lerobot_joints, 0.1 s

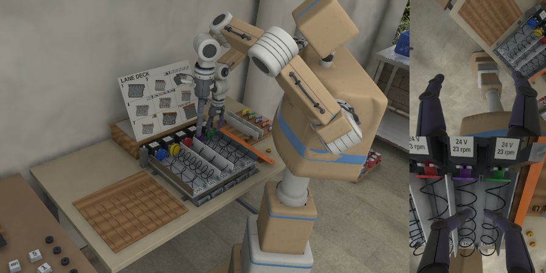R joints 78 59 -112 102 -60 -14 -94, 311 -406 130, 0 -2 -100, -71 -70 2, 22, tips 0 -19 146, 0 19 147. L joints 136 3 -116 82 -76 48 -106, 394 111 495, 0 0 -100, 0 -100 0, 126, tips 0 75 146, 0 -74 147. Torso joints 722. Base. Camera 410 1135 1105, -3 -83 -55, -100 -2 9
{"right_j1.pos": 77.6, "right_j2.pos": 59.2, "right_j3.pos": -111.9, "right_j4.pos": 102.0, "right_j5.pos": -59.8, "right_j6.pos": -13.7, "right_j7.pos": -93.9, "right_grip.pos": 17, "right_thumb_x.pos": 0.0, "right_thumb_y.pos": -19.2, "right_thumb_z.pos": 146.1, "right_index_x.pos": 0.0, "right_index_y.pos": 19.4, "right_index_z.pos": 147.0, "left_j1.pos": 135.8, "left_j2.pos": 2.8, "left_j3.pos": -115.7, "left_j4.pos": 81.6, "left_j5.pos": -75.7, "left_j6.pos": 48.3, "left_j7.pos": -105.6, "left_grip.pos": 100, "left_thumb_x.pos": 0.0, "left_thumb_y.pos": 74.6, "left_thumb_z.pos": 146.0, "left_index_x.pos": 0.0, "left_index_y.pos": -74.0, "left_index_z.pos": 146.6, "t1.pos": 721.8, "forward.pos": 0.0, "left.pos": 0.0, "turn_left.pos": 0.0}

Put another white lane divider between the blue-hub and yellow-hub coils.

{"right_j1.pos": 77.1, "right_j2.pos": 69.4, "right_j3.pos": -112.9, "right_j4.pos": 100.7, "right_j5.pos": -56.8, "right_j6.pos": -11.9, "right_j7.pos": -105.4, "right_grip.pos": 18, "right_thumb_x.pos": 0.0, "right_thumb_y.pos": -19.8, "right_thumb_z.pos": 146.1, "right_index_x.pos": 0.0, "right_index_y.pos": 19.3, "right_index_z.pos": 147.0, "left_j1.pos": 135.8, "left_j2.pos": 2.8, "left_j3.pos": -115.7, "left_j4.pos": 81.6, "left_j5.pos": -75.7, "left_j6.pos": 48.3, "left_j7.pos": -105.7, "left_grip.pos": 100, "left_thumb_x.pos": 0.0, "left_thumb_y.pos": 74.6, "left_thumb_z.pos": 146.0, "left_index_x.pos": 0.0, "left_index_y.pos": -74.0, "left_index_z.pos": 146.6, "t1.pos": 721.8, "forward.pos": 0.0, "left.pos": 0.0, "turn_left.pos": 0.0}
